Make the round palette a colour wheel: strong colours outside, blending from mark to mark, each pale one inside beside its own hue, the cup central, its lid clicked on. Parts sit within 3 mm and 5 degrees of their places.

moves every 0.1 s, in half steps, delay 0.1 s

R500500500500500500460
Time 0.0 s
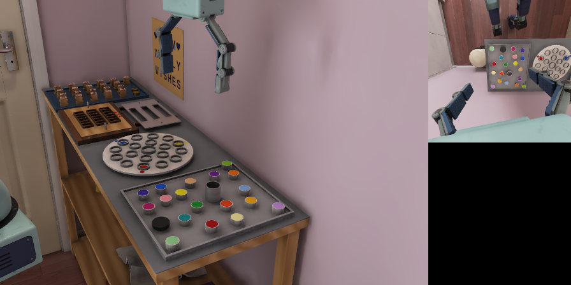C526 R493562434501600500431500572138e409490408

R500502500500500500460
R501504498500500500460
R504514497499500502460
R506528497501500503460
R511548497502500501460
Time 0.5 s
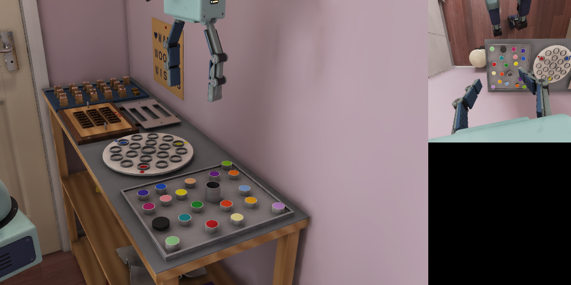C526 R493564434500600500430500572092e409490409

R512566495501500498460
R512580495498500499466
R513588493
R515594494
R513596493
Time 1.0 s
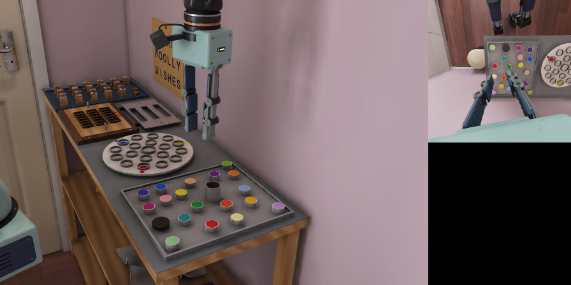C526 R497585432500600499431500572036e414491412

R512594495501500498500
R512596495
R512594495
R513594493
R513590493
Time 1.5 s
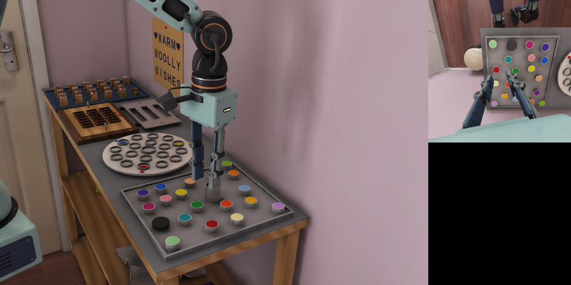C526 R500611431500600500430500572036e425495419

R512584495
R512566495
R511546497
R506530497
R504516497
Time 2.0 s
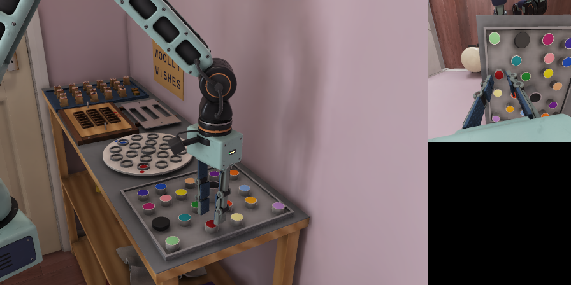C526 R503630430500600500430500572036e437501424

hold
hold
R500500500
R500510500
R499520502
R499518502
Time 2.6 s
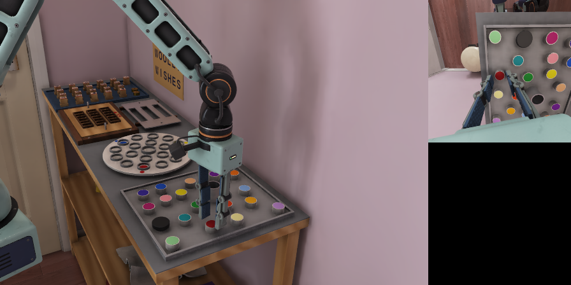C526 R504632429500600500430500572036e439503424

R500512500500500500480
R500506500500498500500
R500502500500496500500
R500500500500496500500
R500498500
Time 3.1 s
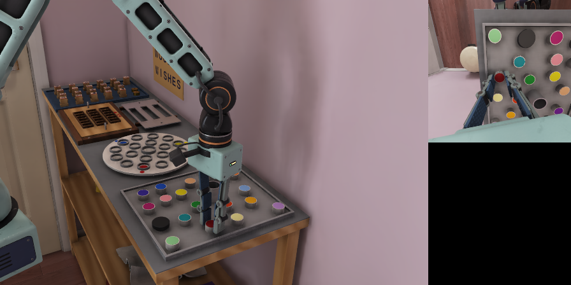C526 R504635429500600500429500571027e441504425

R500492500
R499480502
R491464511
R482454524
R469464544
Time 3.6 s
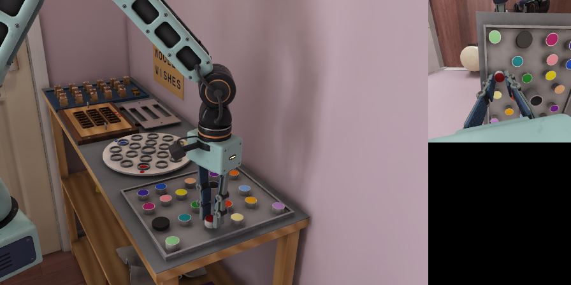C526 R503631430500600500429500570026e438502424

R457480561
R448492574
R442498580
R441500582
R441500582
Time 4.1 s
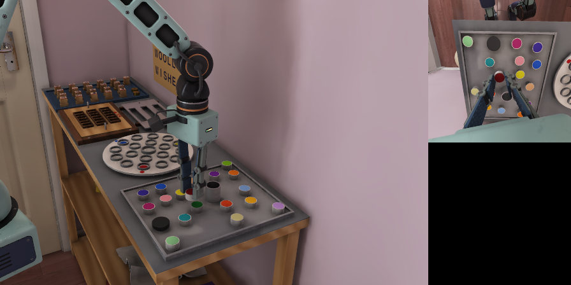C526 R491625448500600500429501570026e427498427

R441500582
R441500582
R441500582e474502527
R443500583e475504529
R443506583
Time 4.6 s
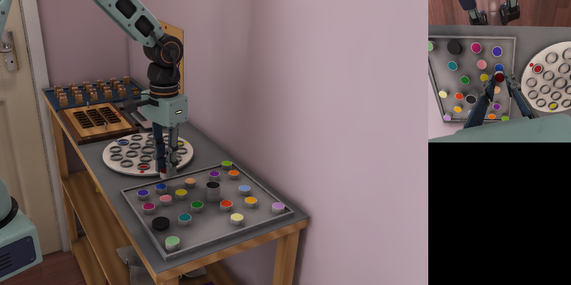C526 R474625470500600500429500570026e420497433

R443514578
R450520570
R460520556
R476516535
R489508517
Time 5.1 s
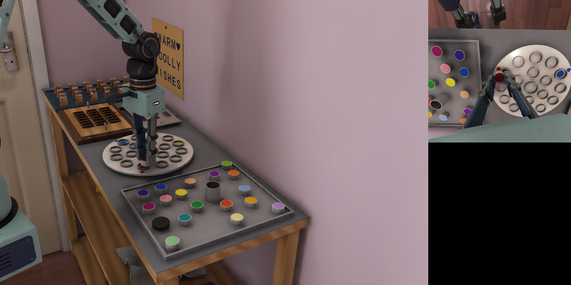C526 R460629490500600500429500570026e416500442

hold
R499500502
R500500500
hold
R500502500
R500506500
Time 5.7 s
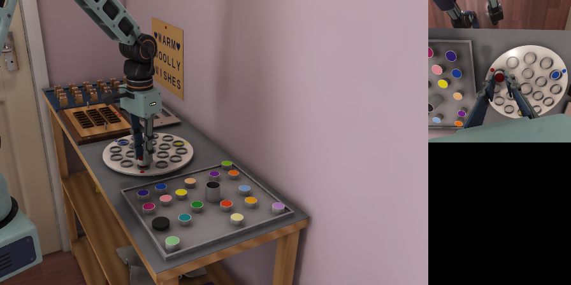C526 R459630492500600500429500570026e416501443

R499510502
R499510502
R500510500
R500508500
R500506500500500500510
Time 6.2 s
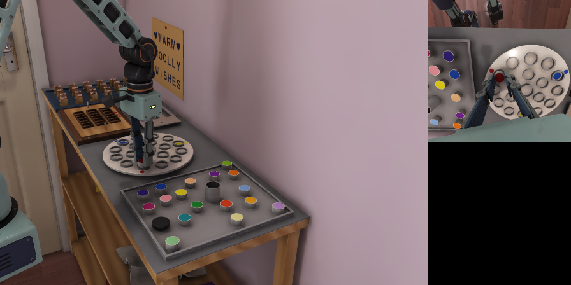C526 R459632493500600500429500570026e417502445

hold
hold
hold
R500498500
R500492500
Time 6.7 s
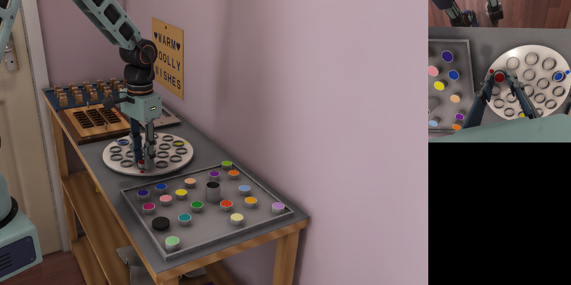C526 R459633493500600500429500570036e417502445

R500482500
R501462498
R502448496
R510452490500496500500
R525468480500490500500
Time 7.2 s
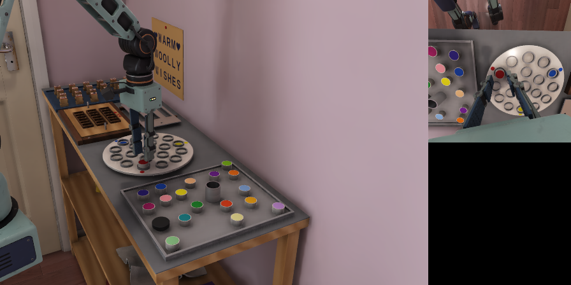C526 R459626492500600500429500570036e415499441

R546486466500482500500
R560496453500478500500
R569500445500474500500
R572500439500472500500
R575500439500472500500
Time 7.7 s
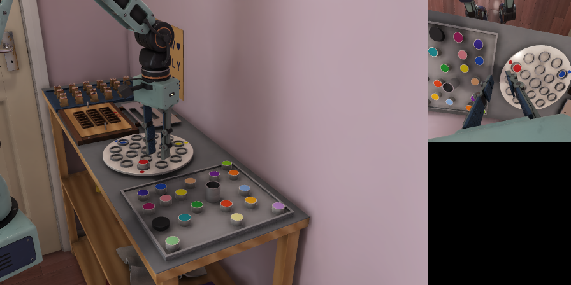C526 R472621482500600501418500557036e419498435

R572502439500472500500
R572502439498472499500
R574500440498472499500
R575500439500472500500
R575500439501472498500
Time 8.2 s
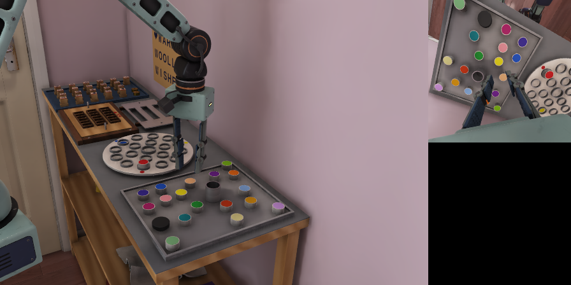C526 R492621465499600500405499533036e430500431

R571502441499472497500
R565506449498476499500
R549520461500482500500e535518499
R531530474501488498500
R515536485499494497500
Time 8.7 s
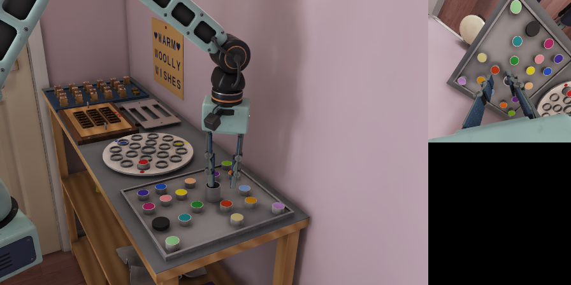C526 R510623450499600500400499510036e441505428

R505536496
R502526501
R499512502500500500500
R500504500
R500502500
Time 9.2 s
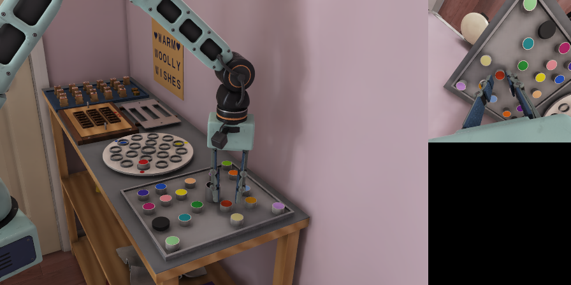C526 R512631449500600500400500507036e445508429

hold
hold
R498510499
R498520499
R500520500
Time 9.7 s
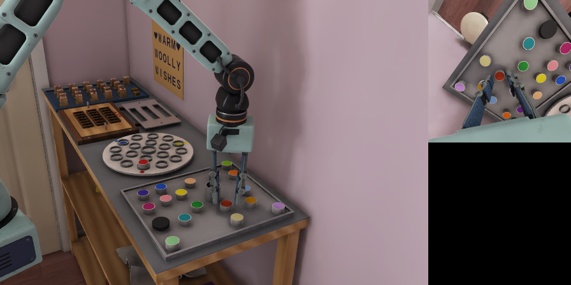C526 R512633448500600500400500507036e445508429

R500514500500500500480
R500506500500502500500
R500502500500506500500
hold
R500498500
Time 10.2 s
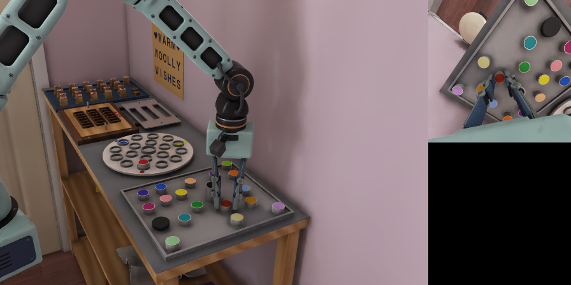C526 R512635448500600500400500510027e447509430

R500492500
R500482500
R499462502
R498446504
R490448510500502500500
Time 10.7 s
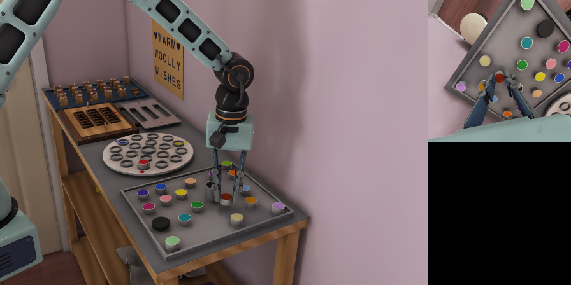C526 R512629449500600500400500510026e445507429

R478462522500504500500
R463482541500508500500
R451496555499512502500
R444500565499512502500
R439500569500512500500
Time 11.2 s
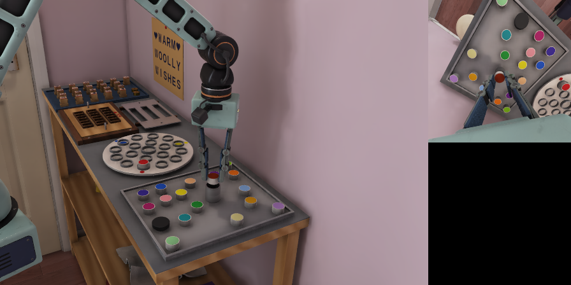C526 R503622459500600500401500517026e437503430

R438500571500514500500
R435500572502514501500
R438500571502514501500
R438500571500514500500
R438500571499514502500
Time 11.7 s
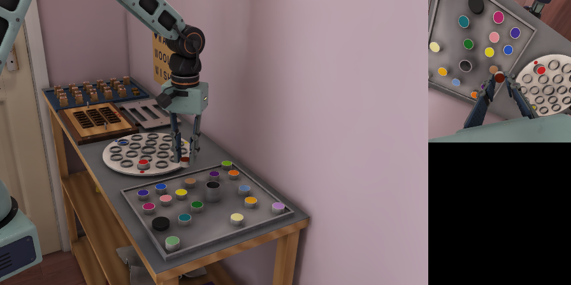C526 R485622479500600500405500530026e428501436

R440504567499514502500
R449512559502512501500e476508530
R459522546502508501500e484510530
R475530529502506501500e496512523
R490532515e504512518
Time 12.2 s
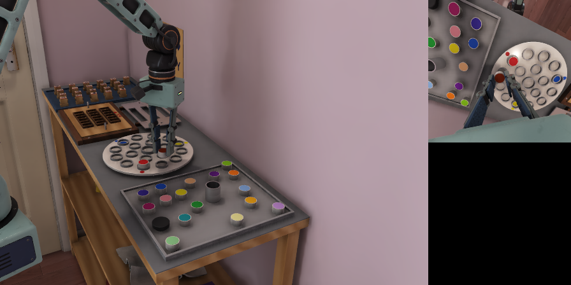C526 R471626495500600500408500540026e422503444

R495524504e506508510
R499512502e503502504
Re502500501
R500502500
hold
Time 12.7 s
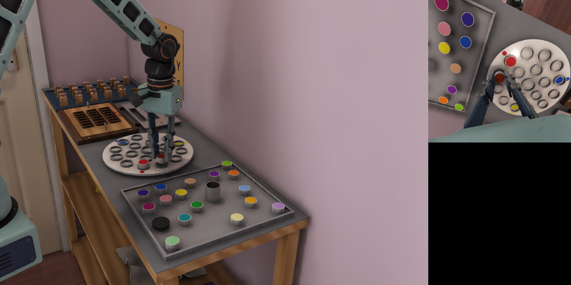C526 R471630496499600501409499541026e423505447

R500500500498500499500
hold
hold
R498504499
R499510497
R501512498
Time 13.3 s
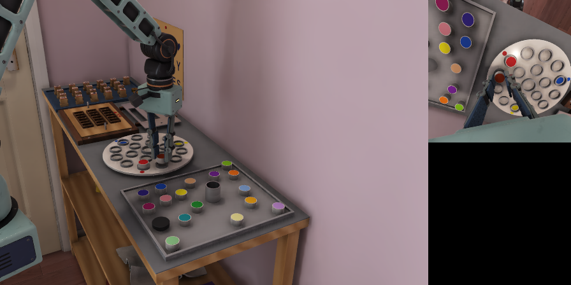C526 R470631496500600500409500541026e423505447

R500510500
R500508500
R498506499500500500510
hold
R500500500
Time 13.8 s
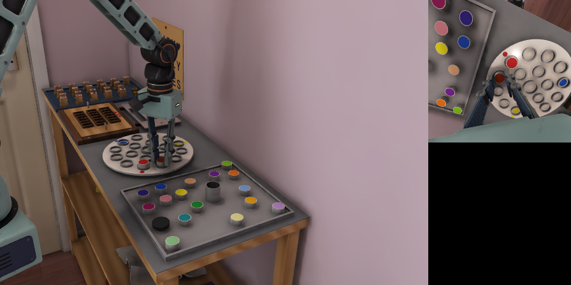C526 R470633495500600500409500541029e423506448

hold
R500498500
R500492500
R500486500
R504476500
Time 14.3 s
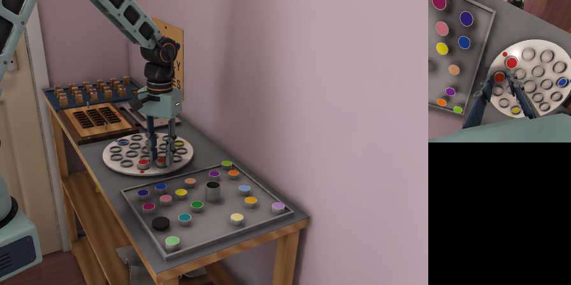C526 R470632495500600500409500541036e423506448

R513470498500502500500
R532480492500506500500
R550492489500510500500
R569500483500516500500
R580502480500518500500
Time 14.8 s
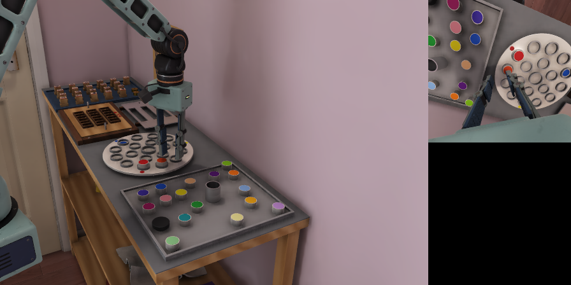C526 R479627494500600500411500546036e425505446

R584500480500518500500
R587500479500518500500
R588500478501518498500
R587502479501518498500
R582506479500518500500
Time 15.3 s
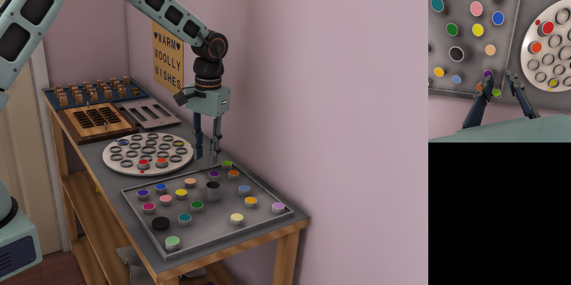C526 R502627488500600500420500561036e436512448

R576510483500516500500
R558514486501512498500
R537516491501506498500
R518512496501504498500
R505506498
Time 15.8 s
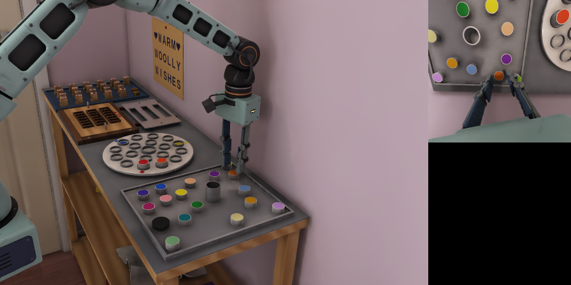C526 R518631484499600500428499569036e448521449

hold
R499500502
hold
hold
R500512500
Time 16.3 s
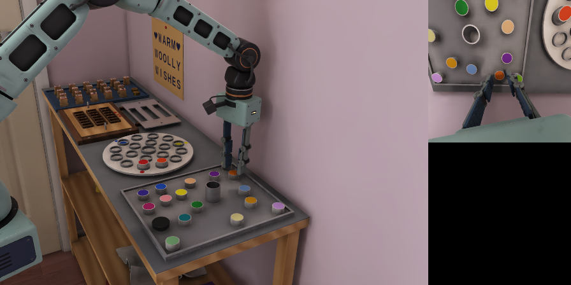C526 R518631484500600500428500570036e448521449

R500522500
R500520500
R500514500498498499480
R500506500498496499500
R500502500500496500500
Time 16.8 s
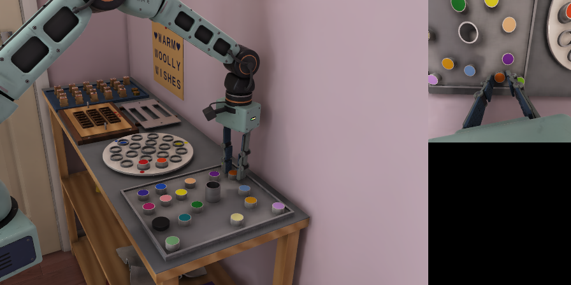C526 R518635484500600500428500569030e449523450

hold
R500498500500498500500
R499492502
R496480503
R487464507
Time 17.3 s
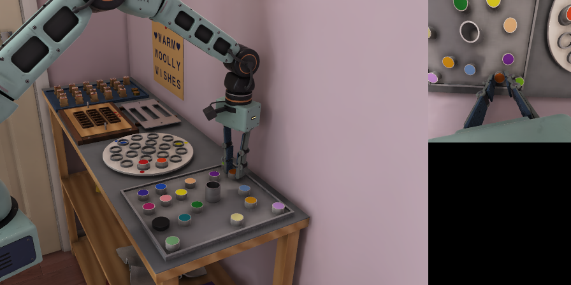C526 R518634484500600500426500567026e449523450

R473454512
R452462524
R433478534
R418492541
R410498546
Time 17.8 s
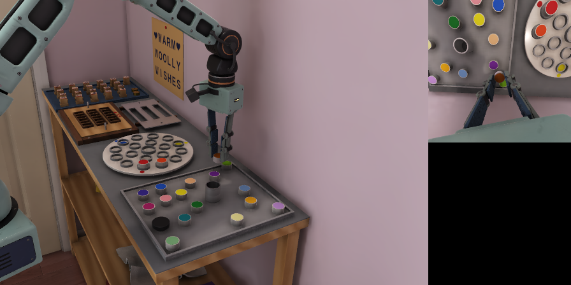C526 R506625490500600500426500567026e441516449

R412506547
R413514546
R424520538
R440520531
R464514519
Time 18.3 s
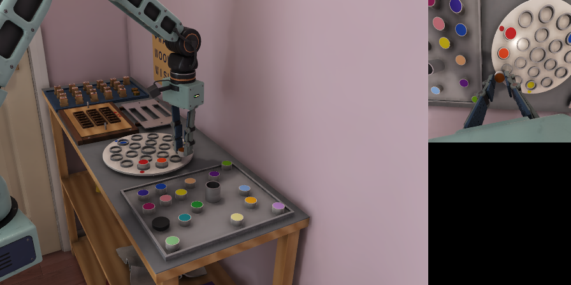C526 R483629502500600500426501567026e428511452

R481508510
R494504503
Re493502505
hold
hold
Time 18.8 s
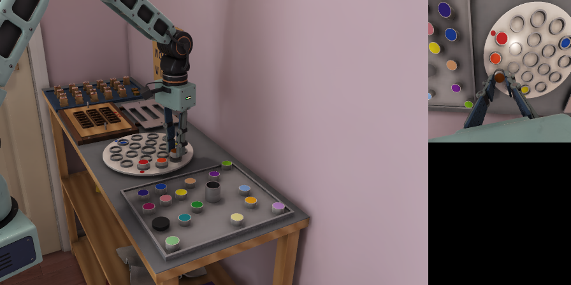C526 R479630504500600500426500567026e426511454

R500504500
R500510500
R500512500
R500512500
R500508500
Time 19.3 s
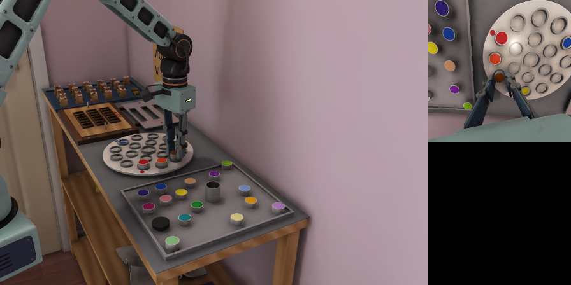C526 R479632504500600500426500567026e426512455

R500504500500500500510
R500502500
hold
hold
R500498500
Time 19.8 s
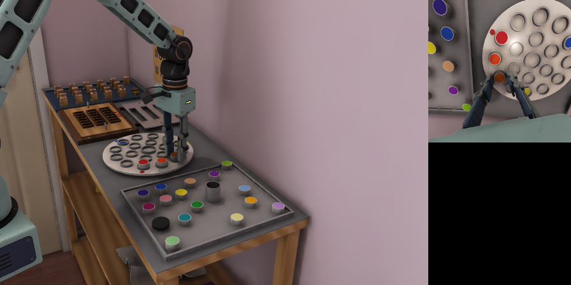C526 R479633504500600500426500567036e426512455

R500492500
R501486498
R505476496
R510470490
R526478473
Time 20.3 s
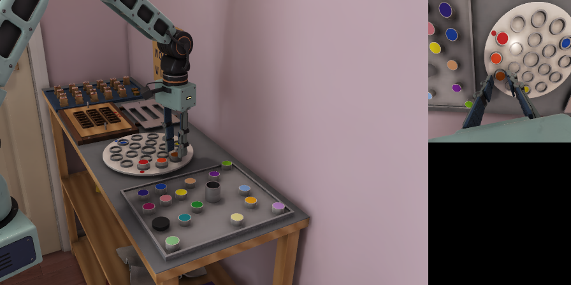C526 R480629503500600500426500567036e426511454

R541492454
R554500439
R564500430
R570500422
R570500422
